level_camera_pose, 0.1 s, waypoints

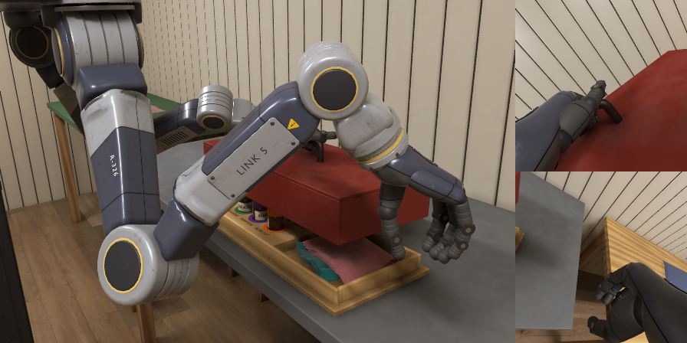R 180 271 514, 0 100 1, 99 0 17, 26, tips 15 26 124, 21 67 125, 4 68 126, -12 68 121, -28 70 109. L 102 299 952, 44 89 13, -80 46 -38, 0, tips 59 -99 79, 22 -53 77, 5 -53 80, -12 -50 76, -30 -52 78. Base. Camera 474, -1 32 95, 100 4 0
R545568378500600501599500517026t500500500i500500500m500500500r500500500l500500500 L525575488544589513420546462000t500500500i500500500m500500500r500500500l500500500 B500500500

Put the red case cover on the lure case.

L524577482545589510420545460000t501501500i501500500m499500501r500500501l500499500
